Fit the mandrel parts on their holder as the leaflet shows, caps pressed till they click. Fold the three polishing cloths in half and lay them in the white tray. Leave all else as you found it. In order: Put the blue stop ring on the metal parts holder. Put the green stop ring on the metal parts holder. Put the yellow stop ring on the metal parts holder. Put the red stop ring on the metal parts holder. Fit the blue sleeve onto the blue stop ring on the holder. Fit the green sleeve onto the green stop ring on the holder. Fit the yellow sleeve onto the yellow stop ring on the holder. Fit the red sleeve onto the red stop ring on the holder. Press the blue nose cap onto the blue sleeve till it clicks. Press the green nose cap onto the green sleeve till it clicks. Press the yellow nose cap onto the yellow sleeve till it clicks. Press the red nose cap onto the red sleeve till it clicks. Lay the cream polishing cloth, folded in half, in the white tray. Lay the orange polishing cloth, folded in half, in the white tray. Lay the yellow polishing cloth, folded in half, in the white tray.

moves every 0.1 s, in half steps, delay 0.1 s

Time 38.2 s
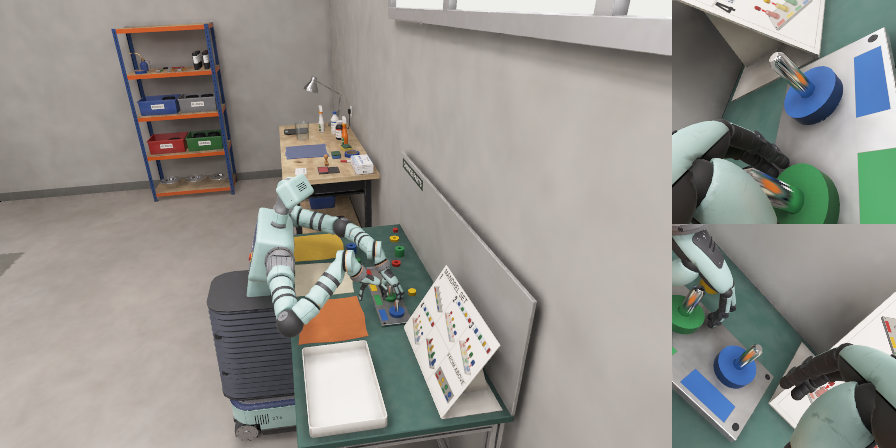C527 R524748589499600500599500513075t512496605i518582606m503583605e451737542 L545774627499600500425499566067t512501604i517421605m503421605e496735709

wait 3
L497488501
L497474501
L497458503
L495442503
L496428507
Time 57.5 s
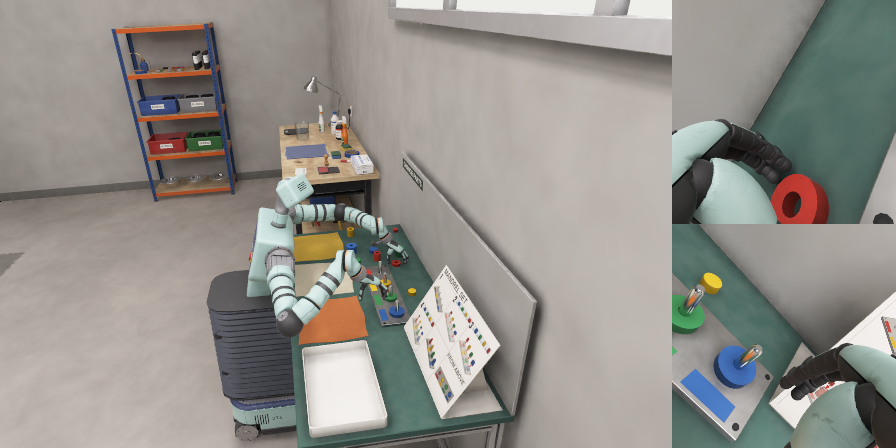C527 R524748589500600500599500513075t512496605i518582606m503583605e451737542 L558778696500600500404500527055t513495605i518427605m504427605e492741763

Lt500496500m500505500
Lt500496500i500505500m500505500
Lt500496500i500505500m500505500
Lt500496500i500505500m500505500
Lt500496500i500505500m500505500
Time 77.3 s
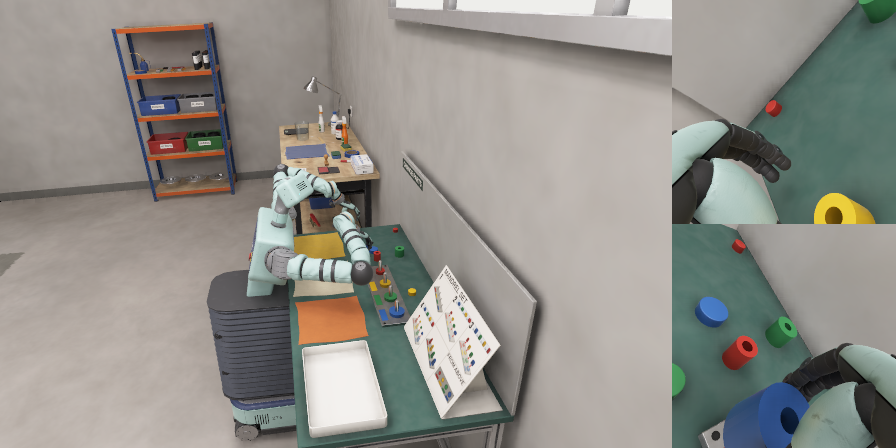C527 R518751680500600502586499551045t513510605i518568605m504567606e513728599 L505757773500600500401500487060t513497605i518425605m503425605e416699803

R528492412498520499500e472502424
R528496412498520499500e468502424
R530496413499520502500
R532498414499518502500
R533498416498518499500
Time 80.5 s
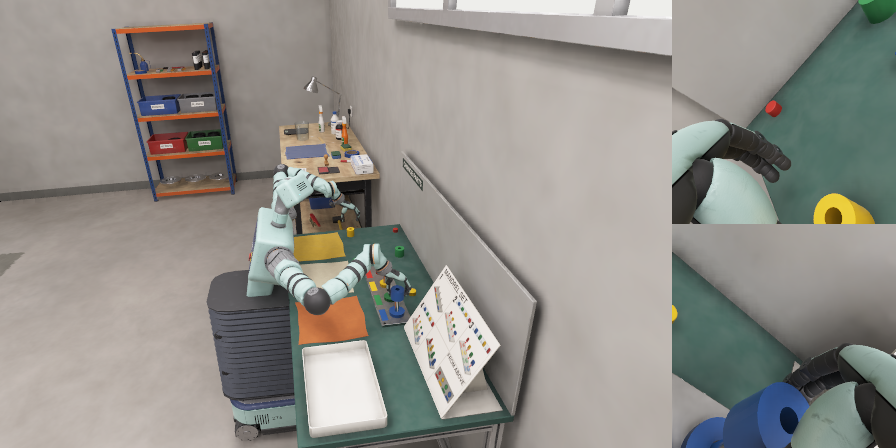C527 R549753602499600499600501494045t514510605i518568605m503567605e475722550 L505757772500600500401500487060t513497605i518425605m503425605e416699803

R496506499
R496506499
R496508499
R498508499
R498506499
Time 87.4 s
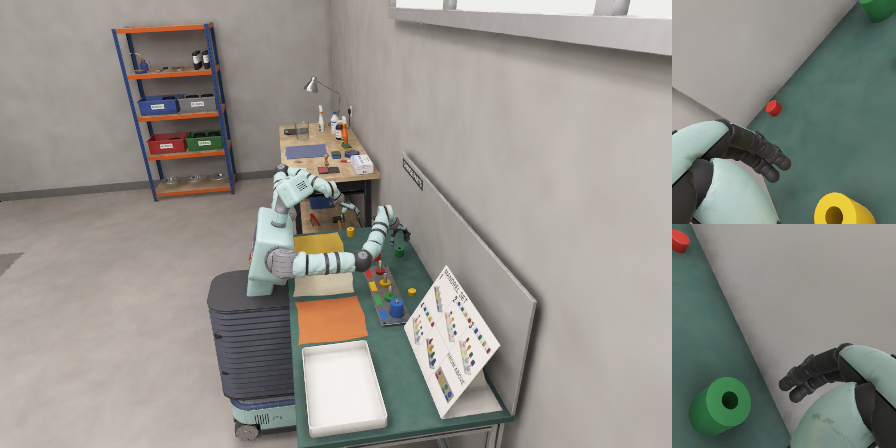C527 R563758712499600499583501556069t513498604i518580605m504579605e514734632 L505757773500600500401500487060t513497605i518425605m503425605e416699803

R504550533
R501550509503500497500
R501542498
R499528496
R499518497
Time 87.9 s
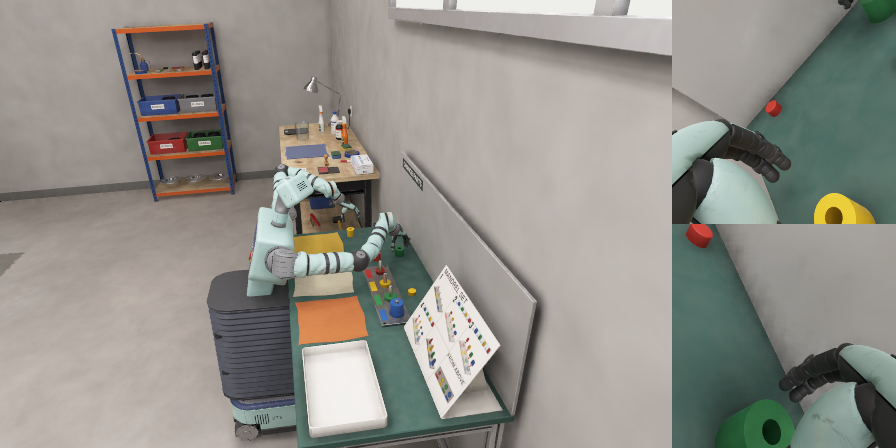C527 R564770719500600499581500559069t513498604i518580605m504579605e511739640 L505757773500600500401500487060t513497605i518425605m503425605e416699803

R499512497
R497510497
R497508497
R499504497
hold
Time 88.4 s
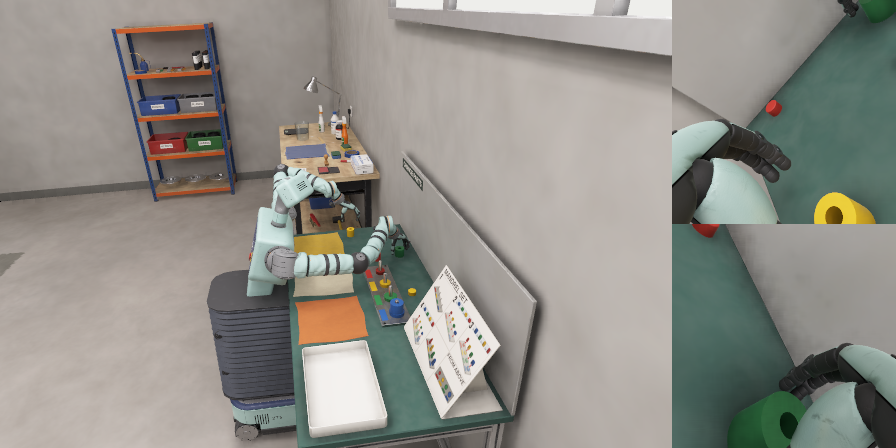C527 R564774719500600500581500559069t513498604i518580605m504579605e511742640 L505757773500600500401500487060t513497605i518425605m503425605e416699803

hold
R497496497
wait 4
R497496495
hold
R497496495
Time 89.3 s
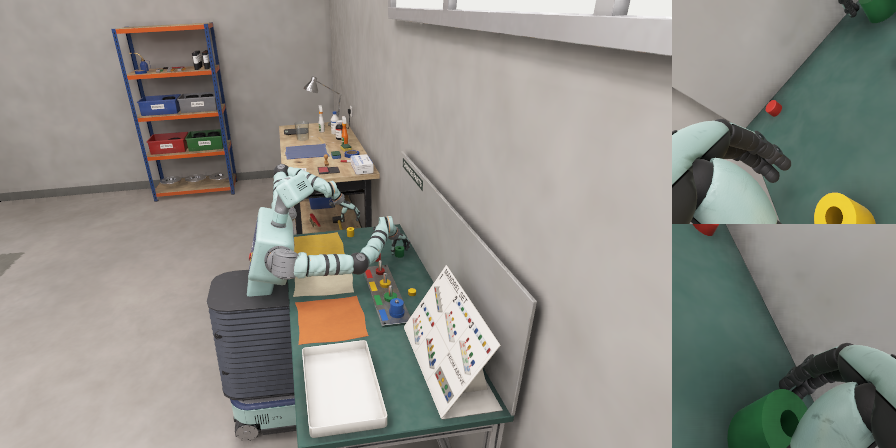C527 R564774718500600500581500559069t513498604i518580605m504579605e511742639 L505757773500600500401500487060t513497605i518425605m503425605e416699803

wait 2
Rt500504500i500497500m500498500
Rt500506500i500495500m500495500
Ri500495500
Rt500506500i500495500m500495500
Rt500505500i500495500m500495500
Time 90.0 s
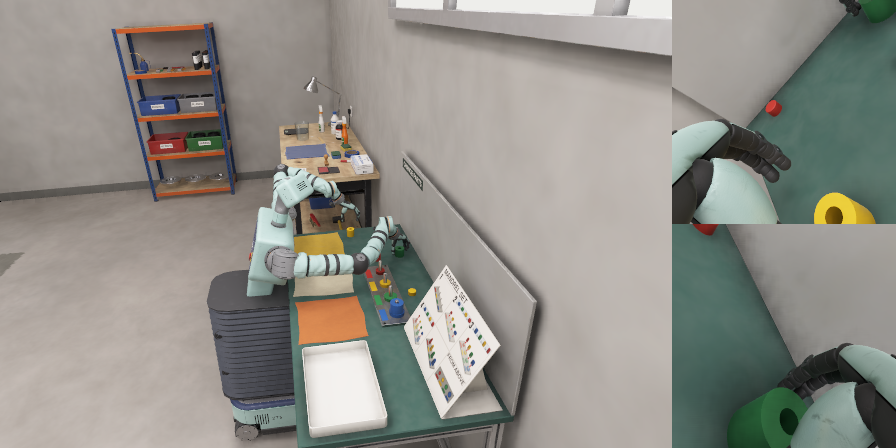C527 R564774718500600500581500559060t513503604i518575605m504576605e511742639 L505757773500600500401500487060t513497605i518425605m503425605e416699803

Rt500505500i500495500m500495500
Rt500505500i500495500m500495500
Rt500505500i500495500m500495500
Rt500505500i500495500m500495500
Rt500504500i500495500m500495500
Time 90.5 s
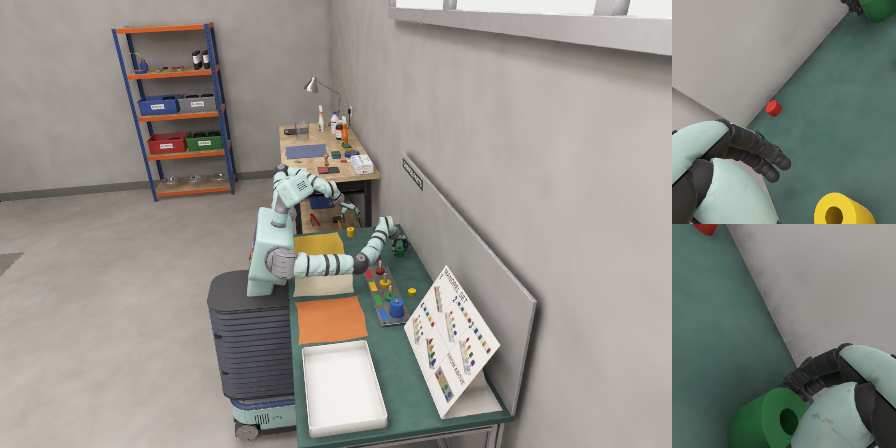C527 R564774718500600500581500559046t513510604i518568605m504569606e511742639 L505757773500600500401500487060t513497605i518425605m503425605e416699803

Rt500499500i500495500m500495500
Rt499500500i500499500m500499500
Rt500508499i500496499m500498499
Rt501517498i500492499m500497499
Rt502522496i500489498m500495498
Rt501520496m500494498
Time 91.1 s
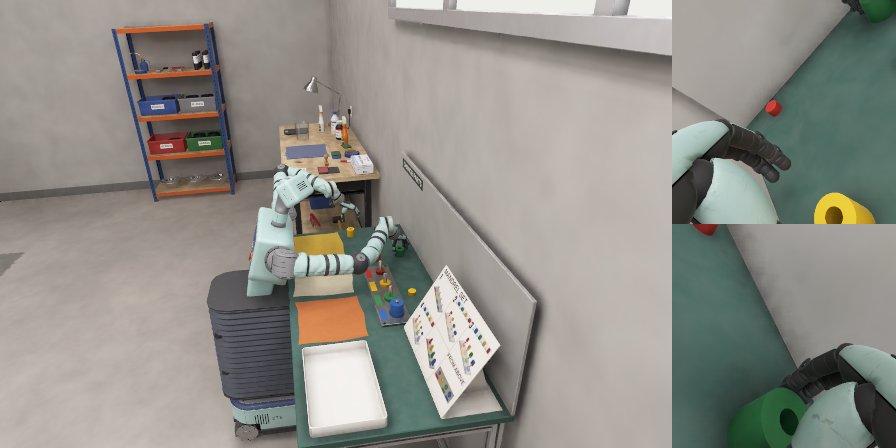C527 R564774718500600500581500559040t513512604i518564605m504565605e511742639 L505757773500600500401500487060t513497605i518425605m503425605e416699803

Rt501520496i499487497m500492498
hold
hold
R499482497
R499464497
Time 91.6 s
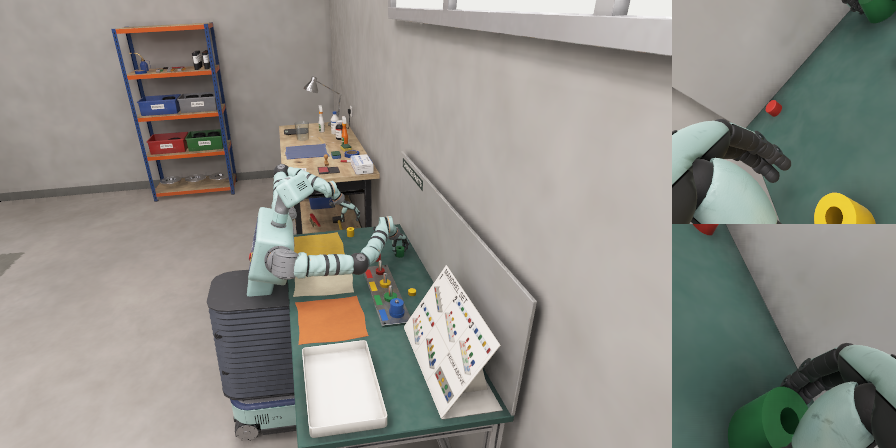C527 R564774718500600500581500559039t513513604i518564605m503564605e511742639 L505757773500600500401500487060t513497605i518425605m503425605e416699803

R497446497
R496432494
R495424482
R495426465500502500500
R492444441500508500500
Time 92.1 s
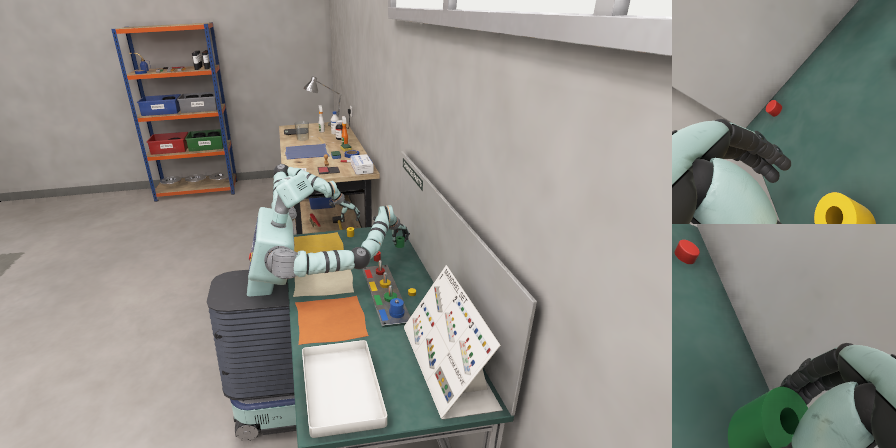C527 R564758716501600500581500558039t513513604i518564605m503564605e512735639 L505757773500600500401500487060t513497605i518425605m503425605e416699803

R490468419499514502500
R490482408499514502500
R490486408499514502500
R490488408499514502500
R490490408499514502500
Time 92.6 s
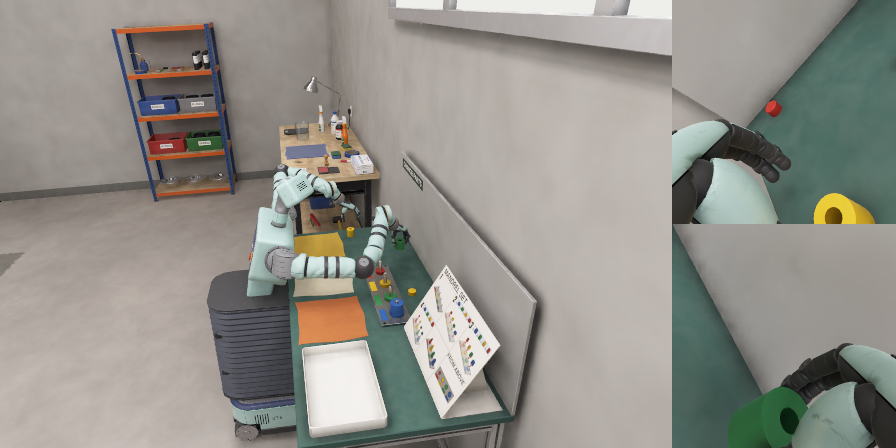C527 R561751694501600500588499548039t513513604i518564605m503564605e515735620 L505757773500600500401500487060t513497605i518425605m503425605e416699803

R488490408499512502500
R486492407499512502500
R483494408499514502500
R481496410499514502500
R479498409499514502500
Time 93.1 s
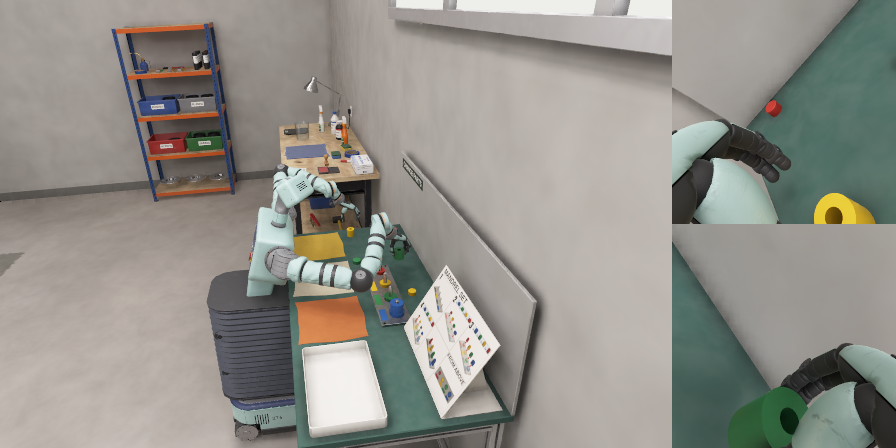C527 R557750670501600501593499537039t513513604i518564605m503564605e512735598 L505757773500600500401500487060t513497605i518425605m503425605e415699803

R477500408499514502500
R477502410499516502500
R474504412499516502500
R474504412499514502500
R473504414497514501500
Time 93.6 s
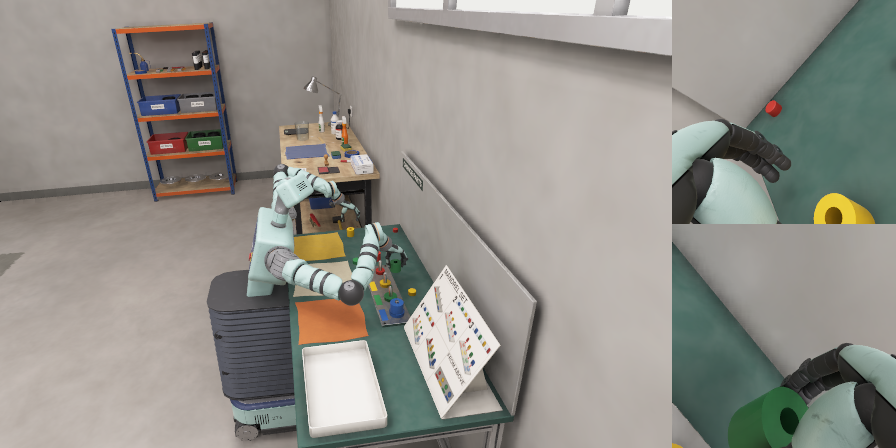C527 R551751646501600501597499524039t513513604i518564605m503564605e503733577 L505757773500600500401500487060t513497605i518425605m503425605e416699803

R475504421497514501500
R480502432499512502500
R483500448499508502500
R488500465499506502500
R494500481
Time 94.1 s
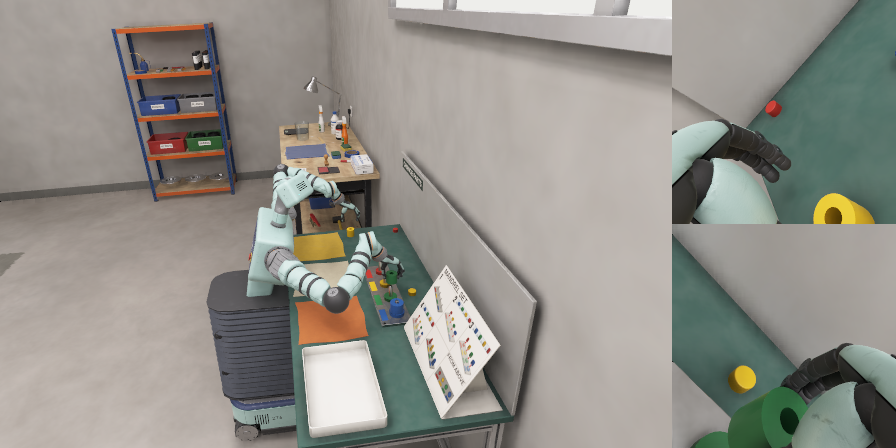C527 R545752628500600500599500514039t513513604i518564605m503564605e490729561 L505757772500600500401500487060t513497605i518425605m503425605e416699803

hold
hold
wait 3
R497496501
hold
hold
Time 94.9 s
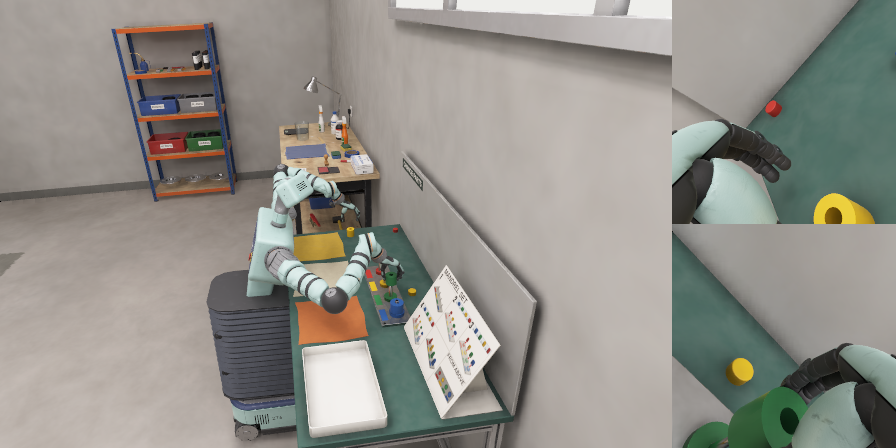C527 R545752627500600500599500513039t513513604i518564605m503564605e489729560 L505757773500600500401500487060t513497605i518425605m503425605e416699803

hold
R498500499
R497504497
R497506497
R498508499
R498508499499500502500e505516504
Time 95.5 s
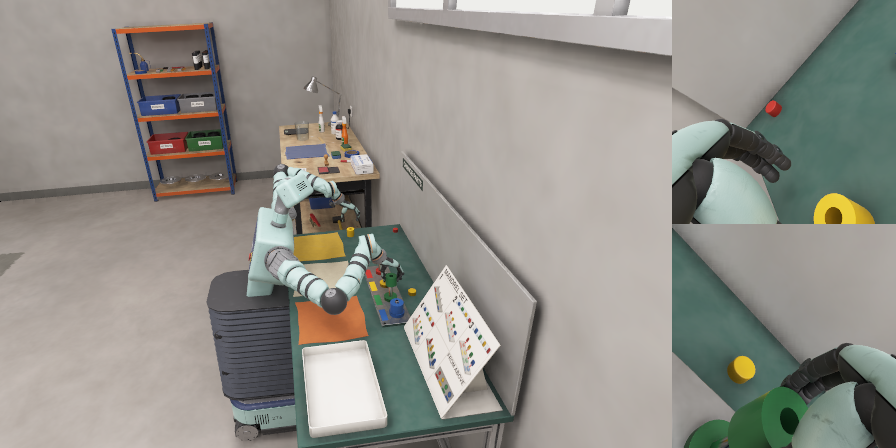C527 R545754627500600500599500513039t513513604i518564605m503564605e488729559 L505757773500600500401500487060t513497605i518425605m503425605e416699803

R498508499
R498508499
R496506499
R496506499
R498508499
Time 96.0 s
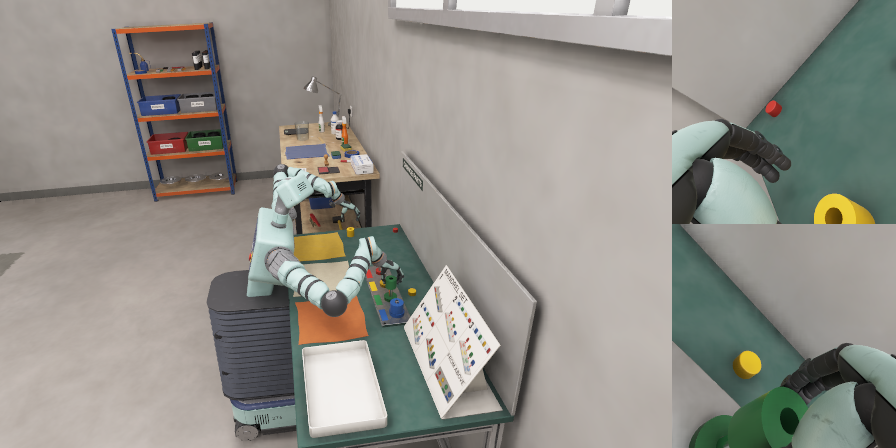C527 R545757627499600500599501513039t513513604i518564605m503564605e488732559 L505757773500600500401500487060t513497605i518425605m503425605e416699803

R498508499
R498506499
R498506499
R498508499
R498508499
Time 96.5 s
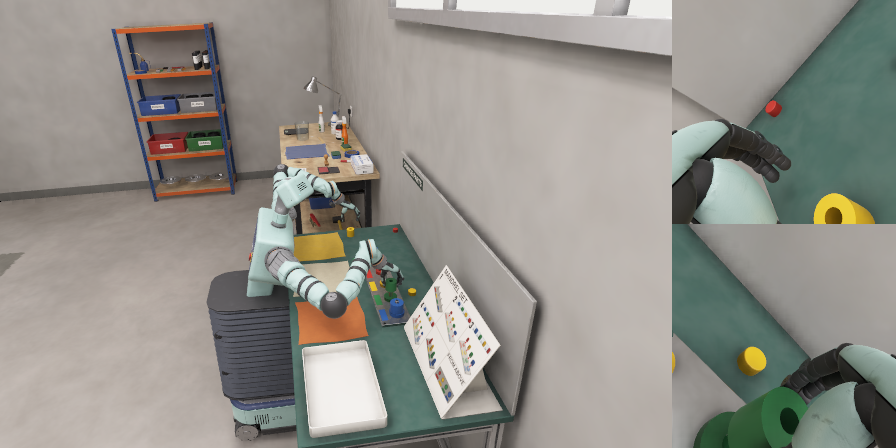C527 R545760627499600500599501513039t513513604i518564605m503564605e488733559 L505757773500600500401500487060t513497605i518425605m503425605e416699803

R498508499
R496506499
R496506499
R498508499
R498508499
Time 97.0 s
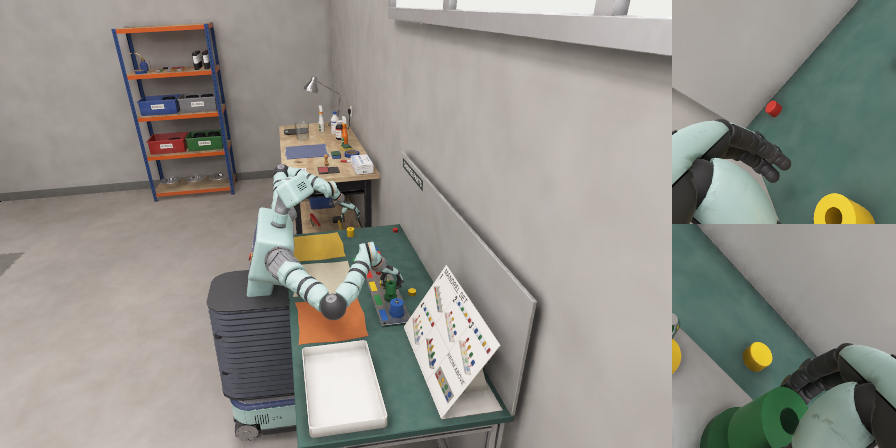C527 R545763627499600500599501513039t513513604i518564605m503564605e487735559 L505757773500600500401500487060t513497605i518425605m503425605e416699803

R498506499
R498506499
R498508499
R498508499
R498508499
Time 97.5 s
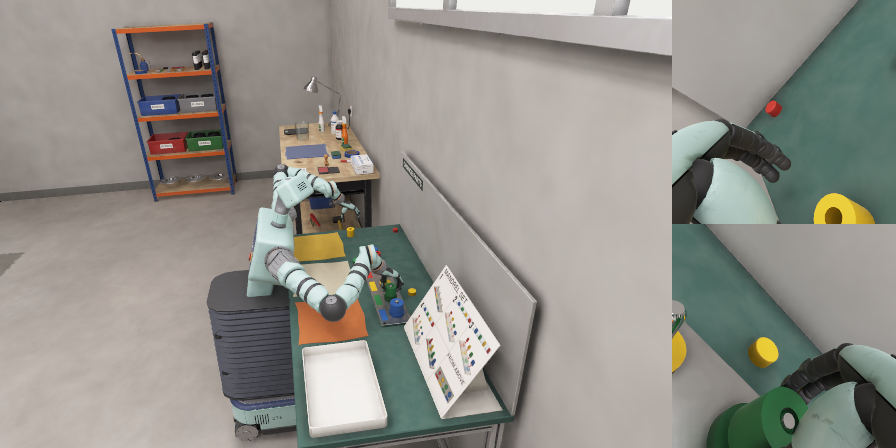C527 R545766627499600500599501513039t513513604i518564605m503564605e487737559 L505757773500600500401500487060t513497605i518425605m503425605e416699803

R498508499
R498504499
hold
hold
R497498501t502515497i500490498m500495499
Rt501505500i500497500m500498500
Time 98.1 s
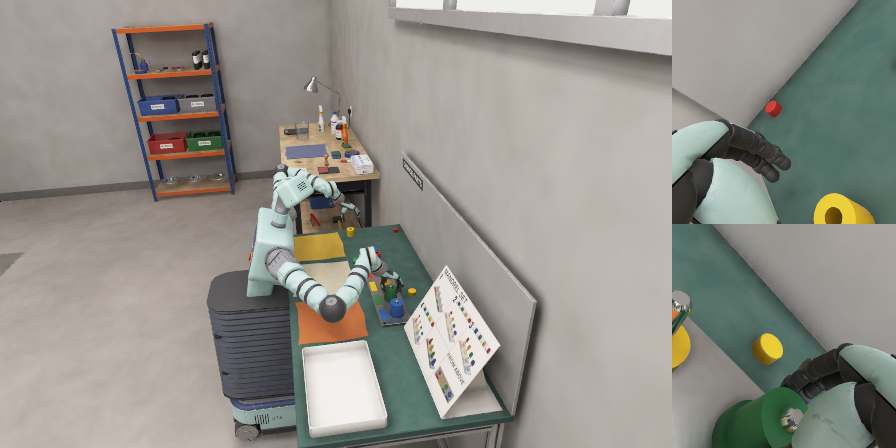C527 R545768627499600500599501513039t513513604i518564605m503564605e487738559 L505757773500600500401500487060t513497605i518425605m503425605e416699803

Rt500499500i500501500m500501500
Rt500499500i500501500
Rt500499500i500502500m500502500
Rt500498500i500502500m500503500
Rt500495500i500506500m500506500
Rt500489500i500511500m500511500
Rt500491500
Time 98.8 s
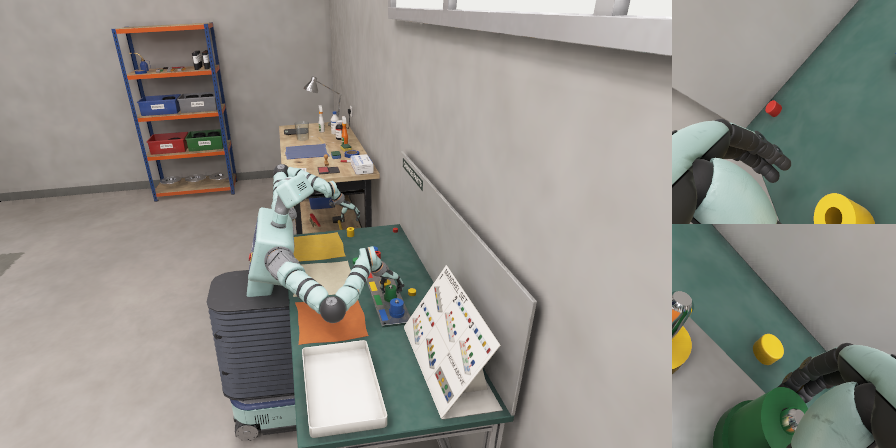C527 R545768627499600500599501513049t513508605i518570605m503570605e487738559 L505757773500600500401500487060t513497605i518425605m503425605e416699803

Rt500495500
hold
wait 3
R498494499 L498498499
R498484499 L498502499
R499470497 L498508499
